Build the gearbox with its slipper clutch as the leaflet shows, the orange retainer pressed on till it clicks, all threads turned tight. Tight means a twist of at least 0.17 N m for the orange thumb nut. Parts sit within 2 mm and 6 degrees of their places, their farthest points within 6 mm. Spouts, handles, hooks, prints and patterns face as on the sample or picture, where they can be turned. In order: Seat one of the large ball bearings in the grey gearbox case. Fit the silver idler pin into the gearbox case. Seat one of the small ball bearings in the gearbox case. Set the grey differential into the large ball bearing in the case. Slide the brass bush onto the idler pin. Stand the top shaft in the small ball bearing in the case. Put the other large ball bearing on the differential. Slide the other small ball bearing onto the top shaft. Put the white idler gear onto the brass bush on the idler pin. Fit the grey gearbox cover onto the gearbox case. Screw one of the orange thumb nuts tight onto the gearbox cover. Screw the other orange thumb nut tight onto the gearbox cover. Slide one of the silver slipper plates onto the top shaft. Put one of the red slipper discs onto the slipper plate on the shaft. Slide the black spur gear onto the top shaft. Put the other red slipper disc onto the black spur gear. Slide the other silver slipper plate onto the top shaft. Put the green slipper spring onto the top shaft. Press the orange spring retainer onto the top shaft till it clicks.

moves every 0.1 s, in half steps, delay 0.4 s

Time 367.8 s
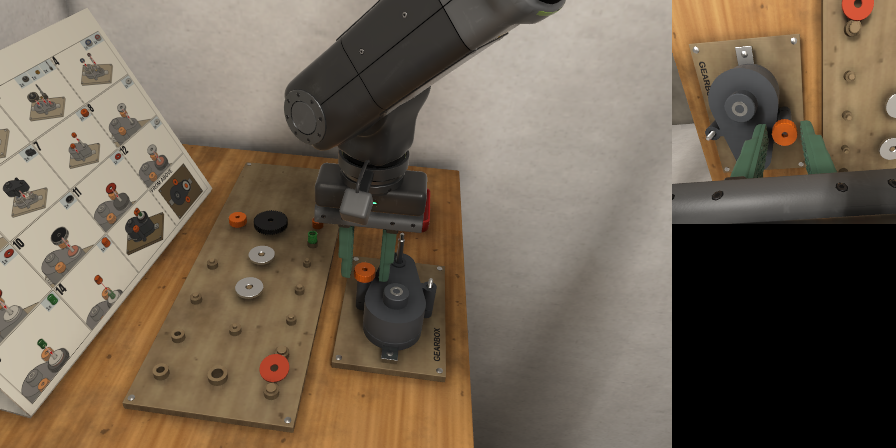C537 R512611373500600499400500505032e542480324

hold
hold
R502500500502502502468
hold
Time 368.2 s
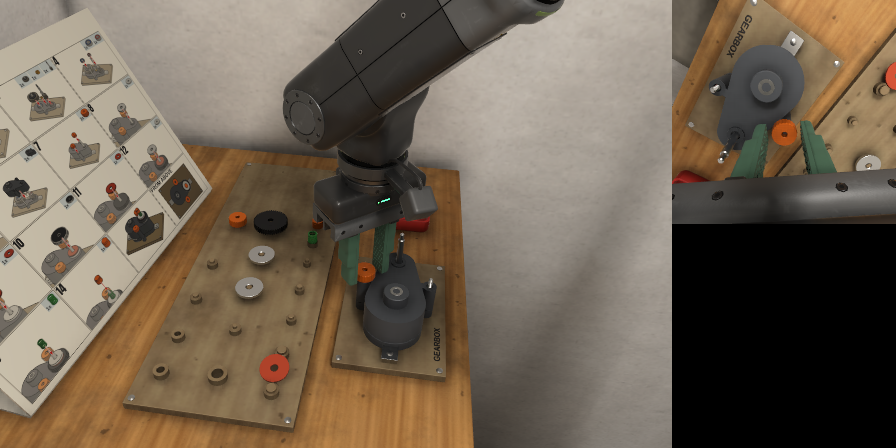C537 R511611373501600500416500445032e542480324

R502498498500500500500
hold
hold
hold
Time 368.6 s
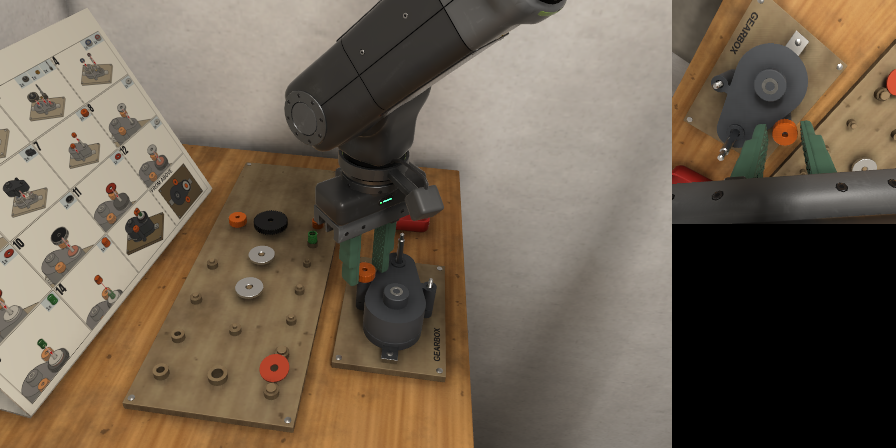C537 R512611373500600500416500445032e542480324

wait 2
R502498498500528500500
R502498500500558500500
R502498500500582500500
R502498500500598500500
